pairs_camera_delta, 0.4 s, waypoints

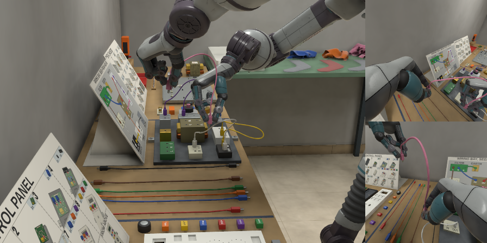R 78 -17 1234, 2 97 -22, -100 1 -4, 0, tips 21 43 153, 24 70 155, 9 55 79. L -37 -103 1051, 19 66 72, 92 14 -37, 0, tips 22 -45 153, 24 -72 155, 9 -55 82. Base. Camera 582, 0 -94 -34

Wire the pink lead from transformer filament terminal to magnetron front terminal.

R: position x=+0 y=+1 z=+0 rotation rx=+0.1 ry=-0.1 rz=-0.2 grip=+1 thumb thumb_x=+4 thumb_y=+16 thumb_z=-5 index index_x=+3 index_y=-16 index_z=-6 middle middle_x=+0 middle_y=+1 middle_z=-1 | L: position x=+7 y=+10 z=+8 rotation rx=+2.5 ry=-2.4 rz=+1.5 thumb thumb_x=+1 thumb_y=-6 thumb_z=-2 index index_x=+1 index_y=+6 index_z=-2 middle middle_x=+0 middle_y=+0 middle_z=+0 | base forward=+0 left=+0 turn_left=+0.0
